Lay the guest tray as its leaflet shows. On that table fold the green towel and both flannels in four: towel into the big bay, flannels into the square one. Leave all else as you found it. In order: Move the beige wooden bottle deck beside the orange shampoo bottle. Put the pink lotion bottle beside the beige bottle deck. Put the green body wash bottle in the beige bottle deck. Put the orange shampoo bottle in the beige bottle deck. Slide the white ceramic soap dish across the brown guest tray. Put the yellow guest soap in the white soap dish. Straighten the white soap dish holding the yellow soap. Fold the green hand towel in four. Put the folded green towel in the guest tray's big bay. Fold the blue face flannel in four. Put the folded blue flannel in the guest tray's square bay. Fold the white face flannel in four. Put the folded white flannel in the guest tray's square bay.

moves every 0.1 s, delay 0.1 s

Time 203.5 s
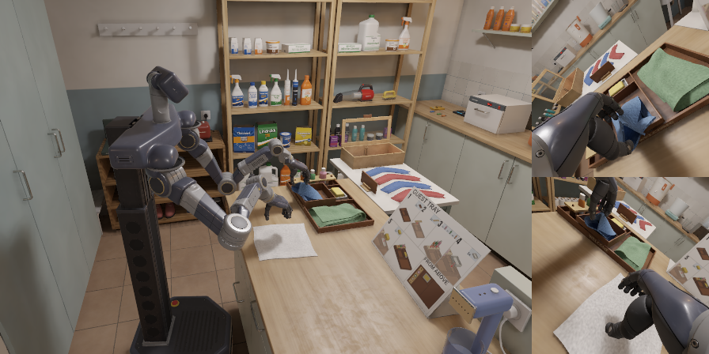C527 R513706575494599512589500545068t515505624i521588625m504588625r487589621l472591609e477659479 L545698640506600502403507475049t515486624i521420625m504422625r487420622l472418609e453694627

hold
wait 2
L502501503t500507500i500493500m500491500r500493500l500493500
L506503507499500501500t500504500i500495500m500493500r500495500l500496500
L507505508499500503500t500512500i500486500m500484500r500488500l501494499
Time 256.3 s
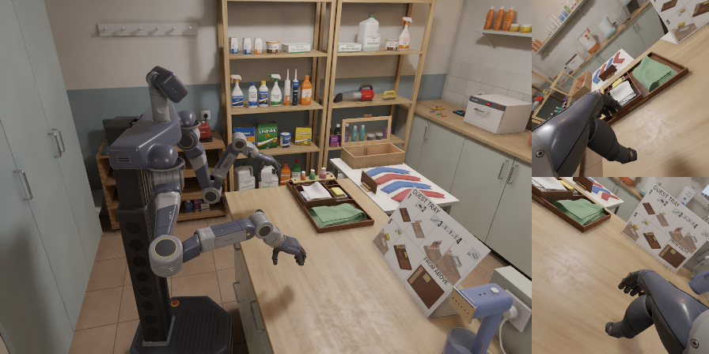C527 R521706501495599513595500531067t515506625i521588625m504588625r487589622l472590609e432657446 L506683626513599504404514475079t515501625i521406626m504406626r487405622l472404607e436703622

hold
hold
hold
hold
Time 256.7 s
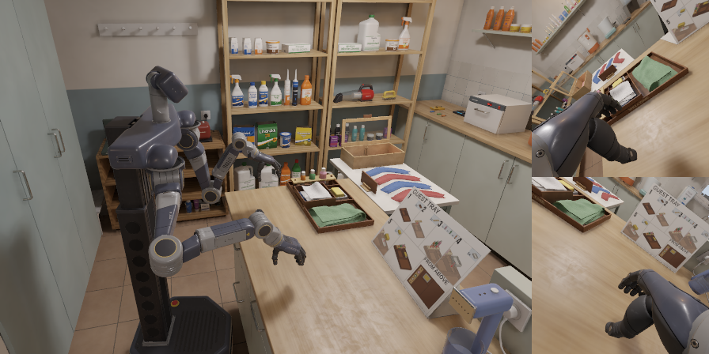C527 R521706501495599513595500531067t515506625i521588625m504588625r487589622l472590609e432657446 L506683626513599504404514475079t515501625i521406626m504406626r487405622l472405607e436703622

hold
hold
hold
hold
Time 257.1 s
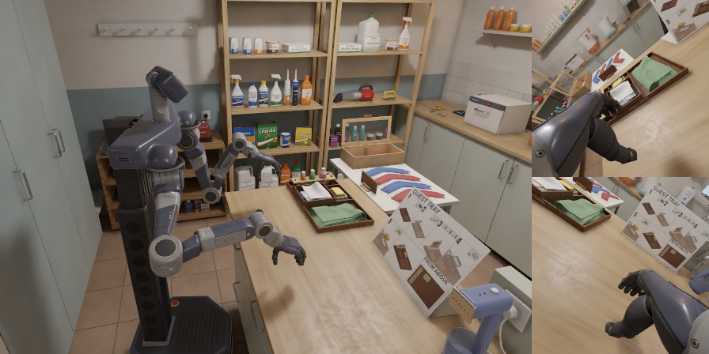C527 R521706501495599513595500531067t515506625i521588625m504588625r487589622l472590609e432657446 L506683626513599504404514475079t515501625i521406626m504406626r487405622l472405607e436703622

done
